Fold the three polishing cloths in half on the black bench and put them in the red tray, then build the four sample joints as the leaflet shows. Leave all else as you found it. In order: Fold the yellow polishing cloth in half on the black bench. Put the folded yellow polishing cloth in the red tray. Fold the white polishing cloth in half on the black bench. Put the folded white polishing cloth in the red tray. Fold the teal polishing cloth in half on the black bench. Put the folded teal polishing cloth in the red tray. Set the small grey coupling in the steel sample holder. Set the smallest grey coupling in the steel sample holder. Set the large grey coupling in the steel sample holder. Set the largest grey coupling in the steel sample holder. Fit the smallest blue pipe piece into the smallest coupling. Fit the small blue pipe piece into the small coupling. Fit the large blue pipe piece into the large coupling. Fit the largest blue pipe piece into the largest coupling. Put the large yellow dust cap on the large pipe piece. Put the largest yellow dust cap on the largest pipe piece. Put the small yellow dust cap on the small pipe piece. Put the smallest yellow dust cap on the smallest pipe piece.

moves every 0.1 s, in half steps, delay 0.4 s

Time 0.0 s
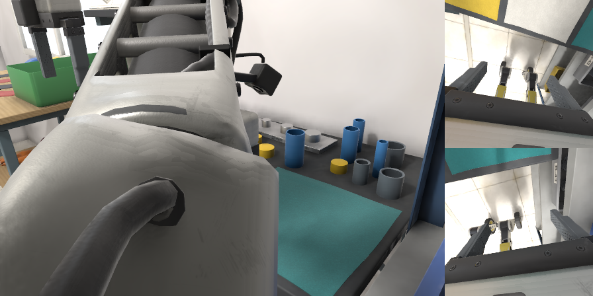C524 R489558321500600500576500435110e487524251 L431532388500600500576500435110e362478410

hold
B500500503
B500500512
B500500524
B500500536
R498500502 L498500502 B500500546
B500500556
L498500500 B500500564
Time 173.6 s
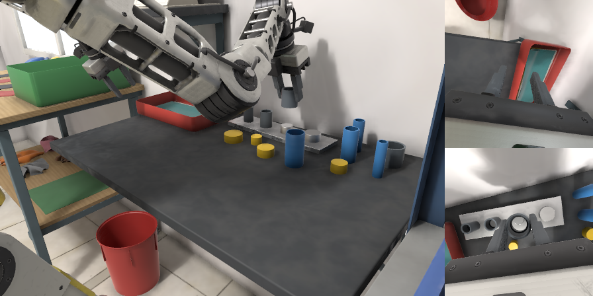C524 R535562452526593526571500430038e496534374 L422564498533588534562453563045e341480471

R500530500
R500528498
R500518498
R500506500
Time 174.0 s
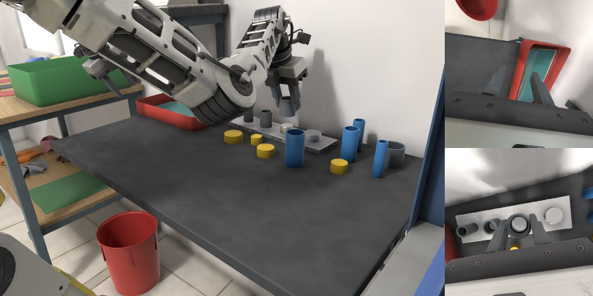C524 R535568453526593527572500430038e494536374 L422564498533588534562453563045e341480471

hold
hold
hold
R500506500
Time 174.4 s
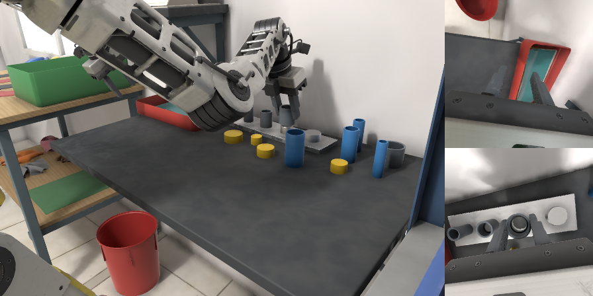C524 R535573453526593527572500430038e493538373 L422564498533588534562453563045e341480471

R500512500
R500516500
R500514500
R500514500
R500514500
R500514500
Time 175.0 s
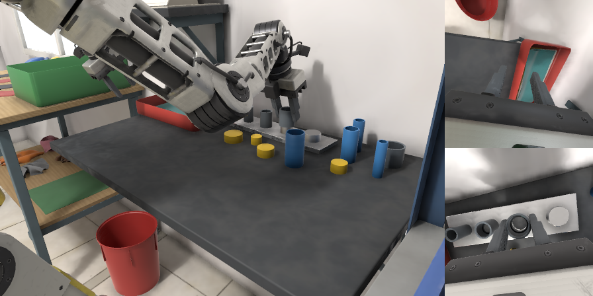C524 R535575453526593527572500430038e493538373 L422564498533588534562453563045e341480471

R500514500
R498514498498500500500
R497516496
R497520496498500502500
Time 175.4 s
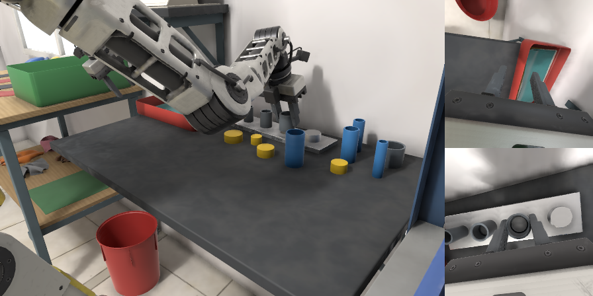C524 R535578453526593527572500430038e492539373 L422564498533588534562453563045e341480471

R497524494
R495526495496500503500
hold
hold
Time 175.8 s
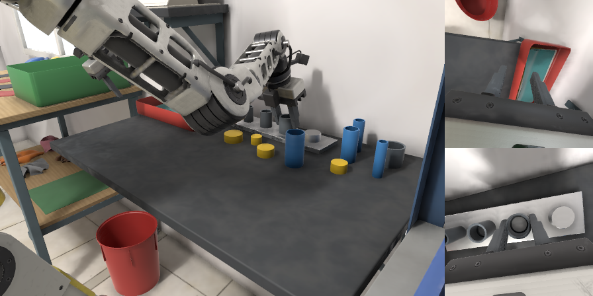C524 R535579453526593527572500430038e492539373 L421564498533588534562453563045e341480471

R497520496
R497514496496500503500
R498508498498500500500
R500502500498500500513
hold
R500500500
hold
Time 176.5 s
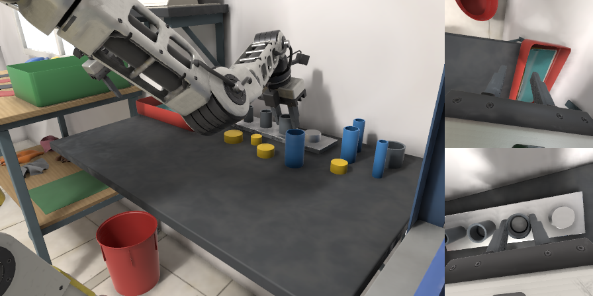C524 R535579453526593527572500430038e492539373 L422564498533588534562453563045e341480471

hold
hold
R500476500
R500452500
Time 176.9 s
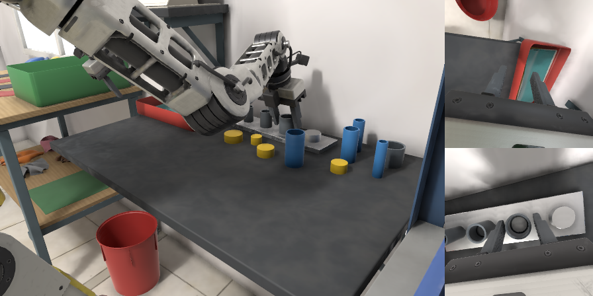C524 R535580453526593526572500430051e492539373 L422564498533588534562453563045e341480471

R500442500
R502446498
R514454488
R530468473
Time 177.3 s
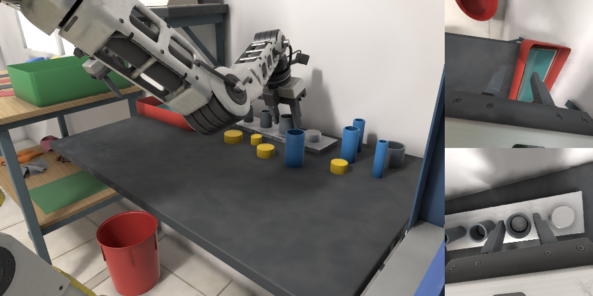C524 R535578453526593526572500430051e492539373 L422564498533588534562453563045e341480471

R552484455500504500500
R568496441500510500503
R573502434500512500500
R573502434500512500500
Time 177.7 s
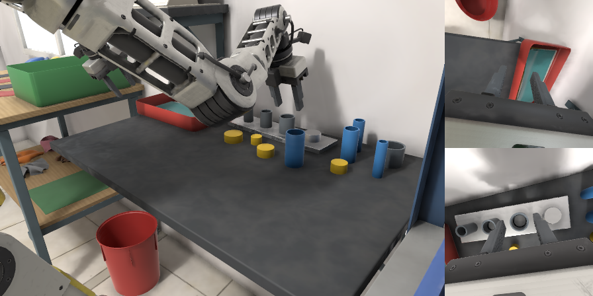C524 R536566452526593526572499430051e495536374 L422564498533588534562453563045e341480471

R575500434500510500500
R575500434500510500500
R572500432500512500500
R573500434500512500503
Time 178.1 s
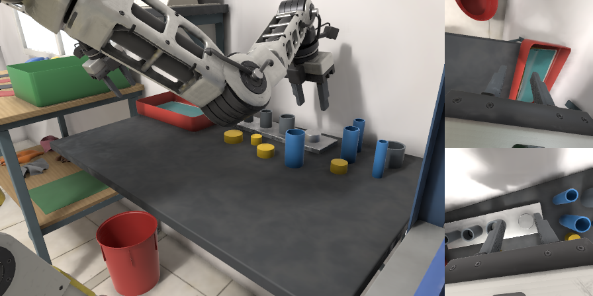C524 R549564441528593525568500426054e499534367 L422564498533588534562453563045e341480471

R575500434500512500500
R571502436500510498500
R557514449500506498500
R539526464
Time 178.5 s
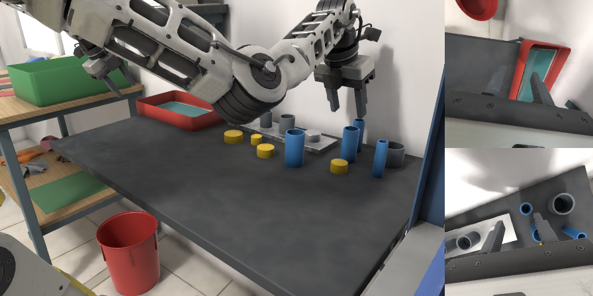C524 R565564426529593523561500421054e504530360 L422564498533588534562453563045e341480471

R520540483
R507542495
R500528500
hold
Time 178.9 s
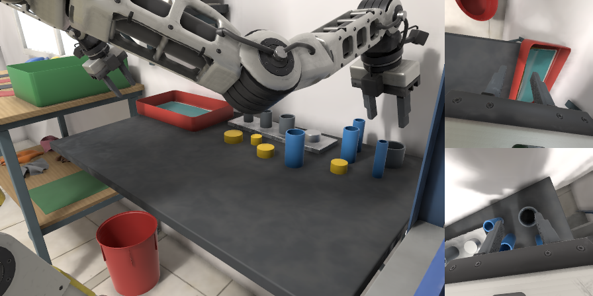C524 R580565413531593521556500417057e507526357 L422564498533588534562453563045e341480471

hold
R500500500
R500504500
R500516500
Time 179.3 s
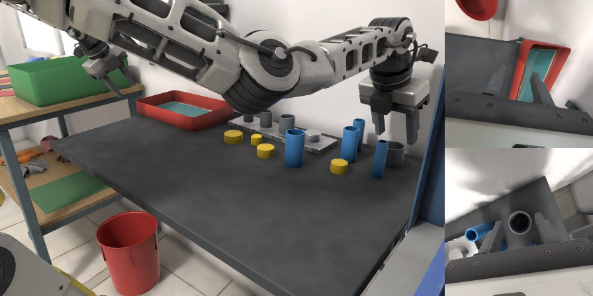C524 R582573411531593521556500417057e506526358 L422564498533588534562453563045e341480471

R500528500
R500534500
R500534500
R500528500
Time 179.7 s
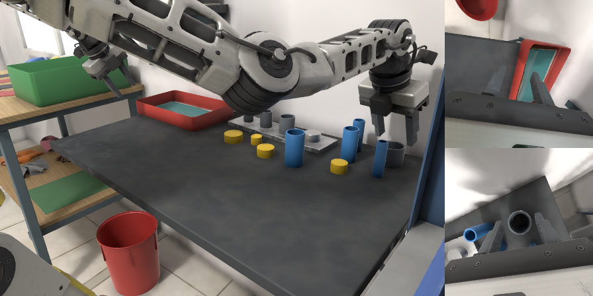C524 R582574411531593521556500417057e506527358 L422564498533588534562453563045e341480471

R500520502
R500510500
R500504500
hold
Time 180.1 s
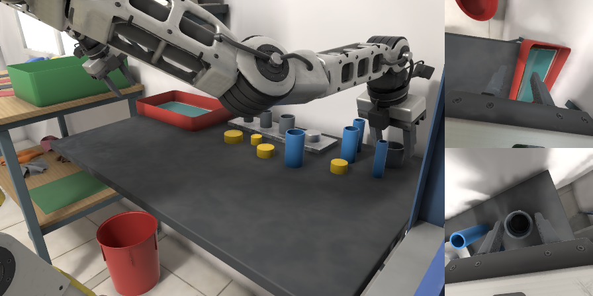C524 R582581411531593521556500417057e505528359 L422564498533588534562453563045e341480471

R500500500500500500482
hold
hold
hold
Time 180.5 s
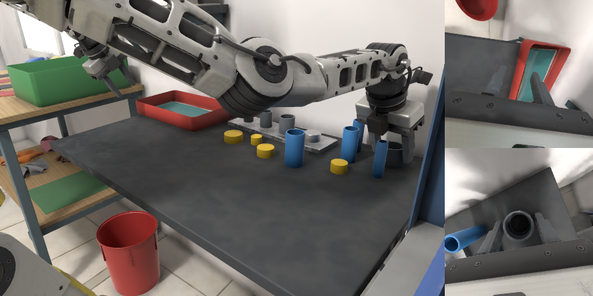C524 R582583411531593521556500417057e505528360 L422564498533588534562453563045e341480471

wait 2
R500472500500500500490
R500446500
R500434500 L500500500
R500436500
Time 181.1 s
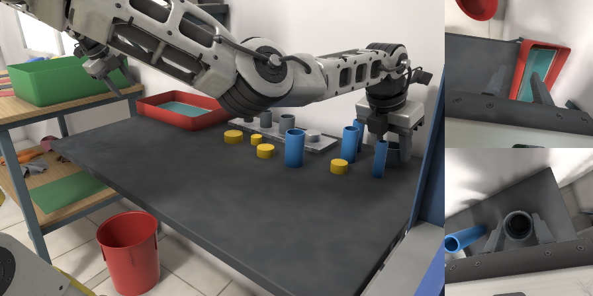C524 R582583411531593521556500417047e505528360 L422564498533588534562453563045e341480471

R500434500
R498438502
R491456507
R480474517500498500500
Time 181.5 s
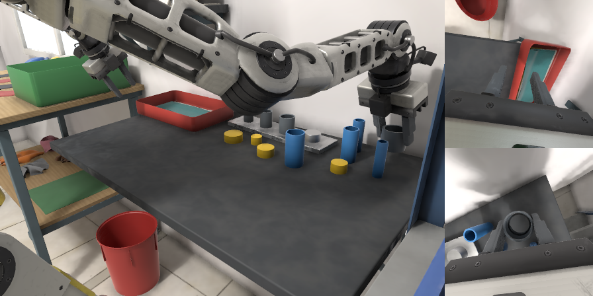C524 R582572411532593521556500417047e506527358 L422564498533588534562453563045e341480471

R459490535500492500500
R441498550500488500500
R432502557500488500500
R430500558500488502500
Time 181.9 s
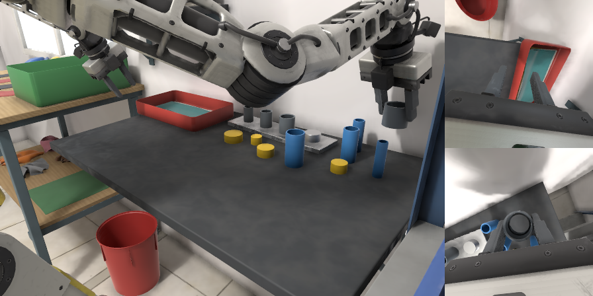C524 R580560413531593521556500417047e508524357 L422564498533588534562453563045e341480471

R432500555500488502500
R432500557500488500500
R432500557500486500500
R434502555500488500500
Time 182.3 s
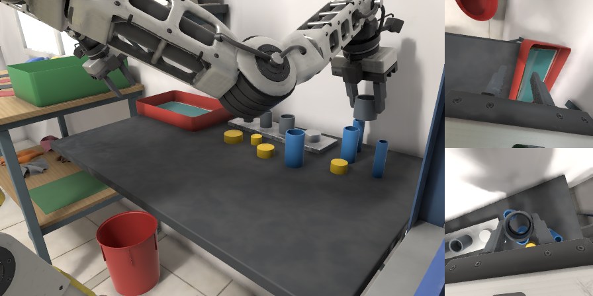C524 R568560423530593523562499422047e505528358 L422564498533588534562453563045e342480471

R452512542500492500500
R472522525500494500500
R487528510
R494532503
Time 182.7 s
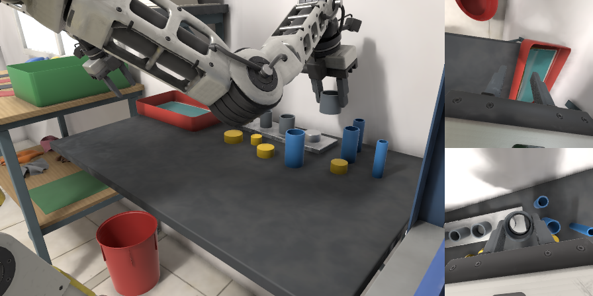C524 R554560435527593526570499428047e502532362 L422564498533588534562453563045e342480471

R500532500
R500532500
R500532500
R500530500
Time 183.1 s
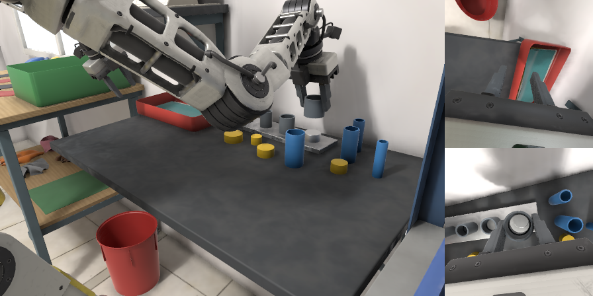C524 R548565439527593527572499431047e499535365 L422564498533588534562453563045e342480471

R500520498
hold
hold
hold
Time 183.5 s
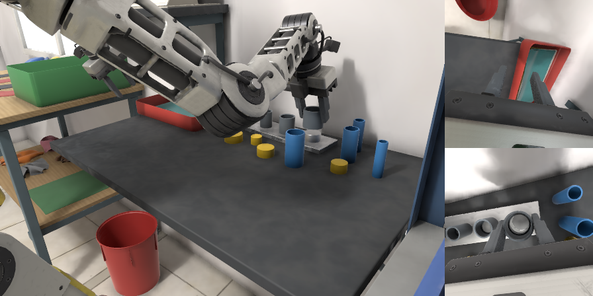C524 R548572440527593527572499431047e498537364 L422564498533588534562453563045e341480471

R500504500
R502512500
R500516500
R500514502
R500514500
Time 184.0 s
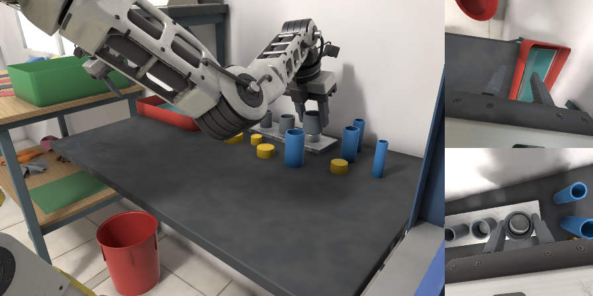C524 R548573439527593527572499431047e497537364 L422564498533588534562453563045e341480471

R500514500
R500514500
R500514500
R498514498500500502500
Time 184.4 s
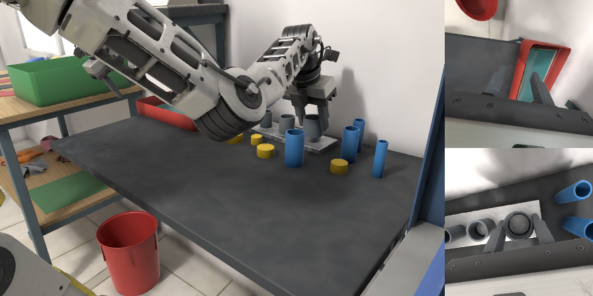C524 R548576439527593527572499430047e497538364 L422564498533588534562453563045e341480471

R497516496498500502500
R497522496
R497528494496500503500
R495530495
